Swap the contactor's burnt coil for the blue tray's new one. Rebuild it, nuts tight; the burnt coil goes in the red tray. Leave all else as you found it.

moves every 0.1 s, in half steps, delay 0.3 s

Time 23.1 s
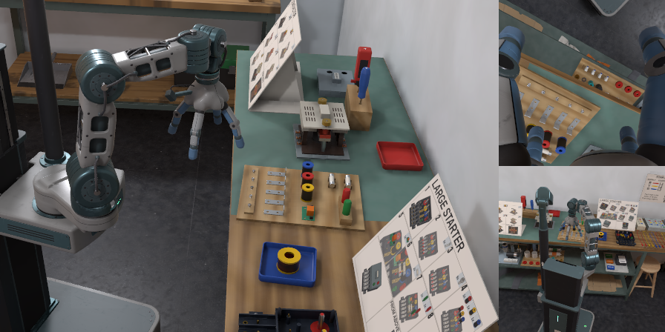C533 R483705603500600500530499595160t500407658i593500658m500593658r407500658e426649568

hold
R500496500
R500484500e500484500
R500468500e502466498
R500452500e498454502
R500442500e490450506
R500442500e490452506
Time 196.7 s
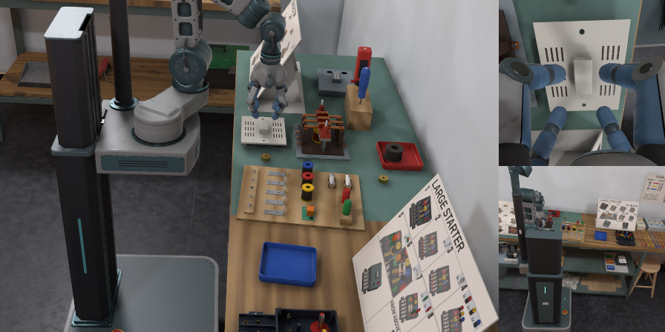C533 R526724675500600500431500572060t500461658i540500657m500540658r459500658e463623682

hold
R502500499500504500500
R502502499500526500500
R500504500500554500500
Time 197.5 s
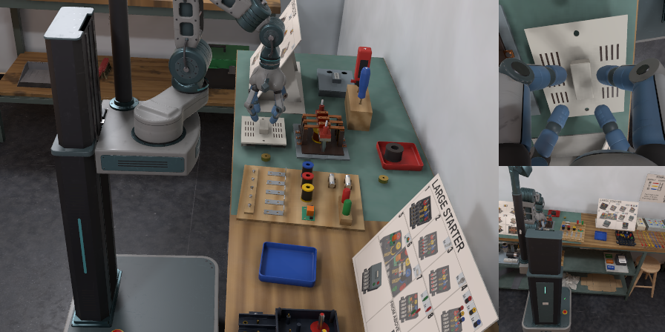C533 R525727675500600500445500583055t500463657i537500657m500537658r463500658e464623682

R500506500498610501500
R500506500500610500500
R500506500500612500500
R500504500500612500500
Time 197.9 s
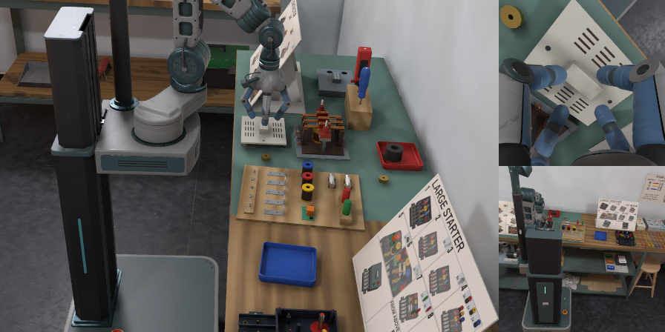C533 R525728675500600500513500599055t500463657i537500657m500537658r463500658e465623683

R500504500500610500500
R499506498500610500500
R499506498500610500500
R502506499500610500500
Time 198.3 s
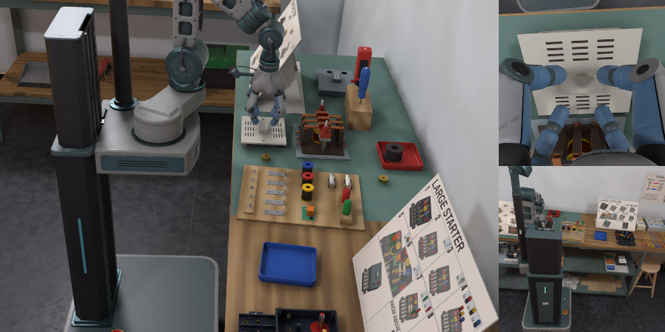C533 R525729675500600500581500559055t500463657i537500657m500537658r463500658e466623683

R502506499500610500500
R500508500500606500500
R500516500500580500500
R500526500500550500500
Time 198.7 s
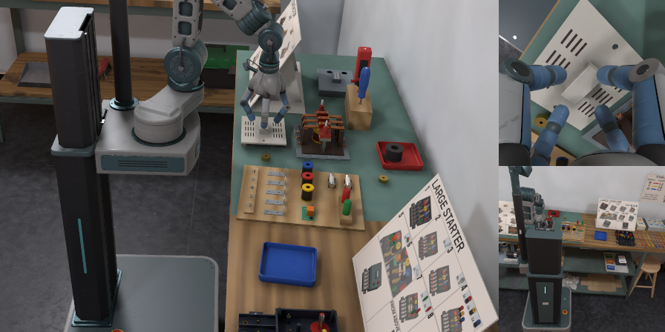C533 R525730675500600500599500483055t500463657i537500657m500537658r463500658e467623683

R500526500500522500500
R500520500500506500500
hold
hold
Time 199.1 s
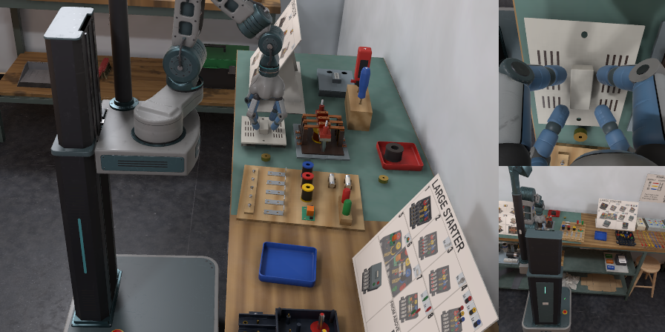C533 R525734675500600500572500431055t500463657i537500657m500537658r463500658e470623683

R500500500
hold
hold
Rt500505500i495500500m500495500r505500500
hold
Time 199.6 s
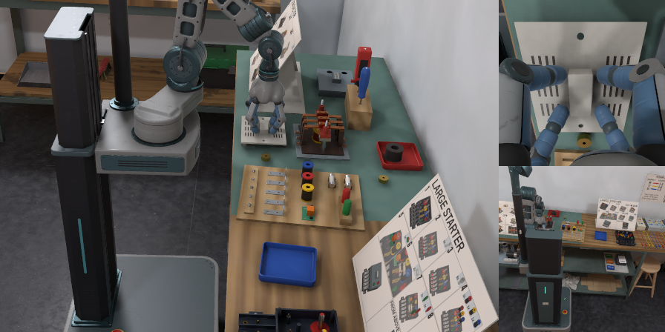C533 R525736675500600500570500429055t500463657i537500657m500537658r463500658e472623683

Rt500505500i495500500m500495500r505500500
Rt500500501i495500500m500495500r506500500
Rt500499500i495500500m500495500r506500500
Ri499500500m500498500r501500500
Rt500507498i492500497m500491497r509500496
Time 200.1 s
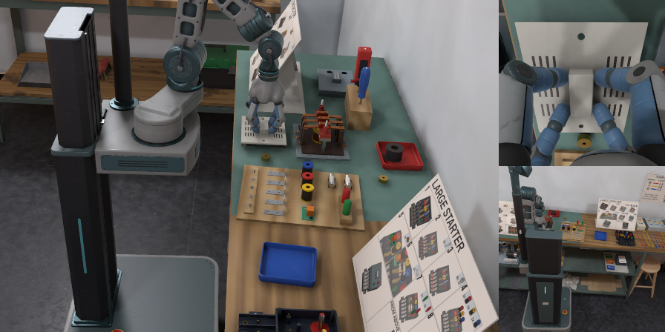C533 R525736675500600500570500429046t500467658i532500657m500532658r467500658e472623683

Rt500513496i483500493m500483493r518500492
Rt500516494i477500489m500477489r525500489
hold
R500494500
R500484500
R500468500
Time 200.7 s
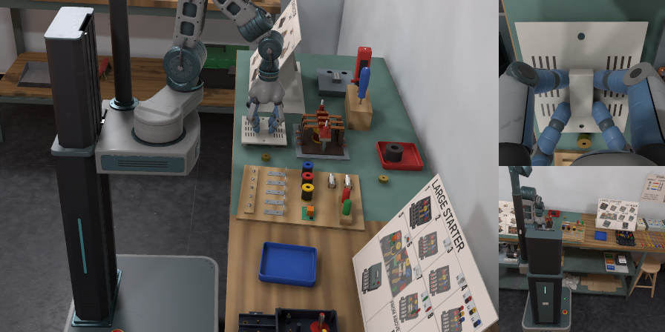C533 R525736675500600500570500429040t500470657i529500657m500529657r470500657e472623683

R499450498
R500438500500494500500
R502434499500480500500
R507430500500452500500
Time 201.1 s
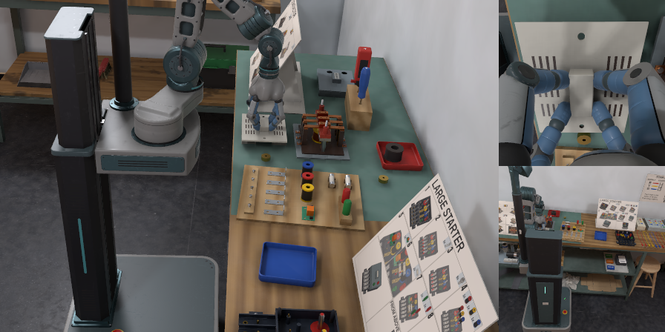C533 R525733675500600500570500429039t500470657i529500657m500529657r470500657e469623683

R518424498501420502500e486500507
R528424495501396502500
R538432496500386500500
R550444495500384500500
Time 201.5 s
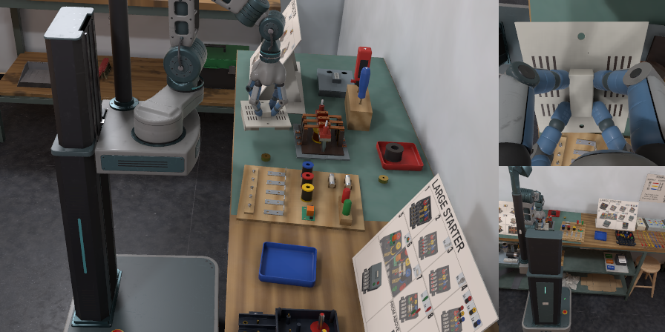C533 R526720675501600500581499442039t500470657i528500657m500529657r470500657e461623684

R557456495500384500500
R560466496500384500500
R562472495500384500500
R566478494502384499500
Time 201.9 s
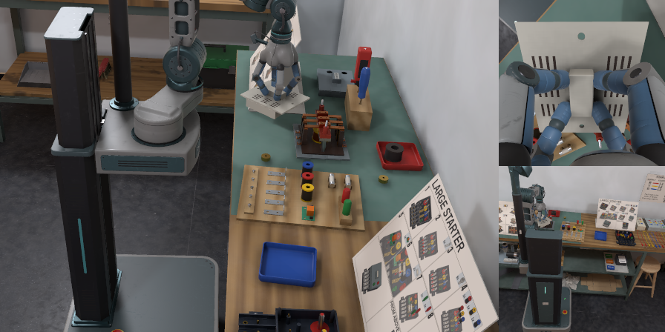C533 R533705674500600500599500517039t500470657i528500657m500529657r470500657e464623684

R569484495502384499500
R570488494502384499500
R573490494502384499500i479501491r523501490e568508486
R573500494501386497500i479501491r523501490
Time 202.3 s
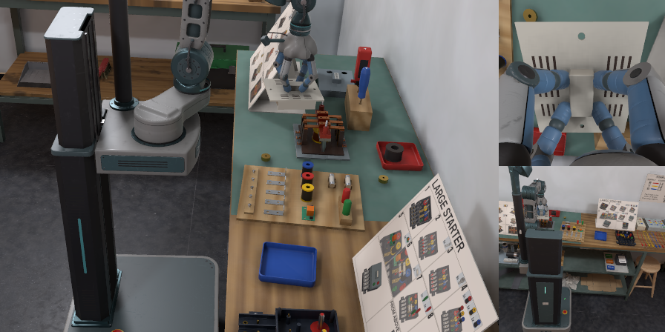C533 R546699673500600500552500585039t500470657i528500657m500529657r470500657e475623680

R572516495501392497500i479501491r523501490
R557530495502412499500i479501491r523501490
R531536496500442500500i479501491r523501490
R509528499501468497500i479502490r523502489
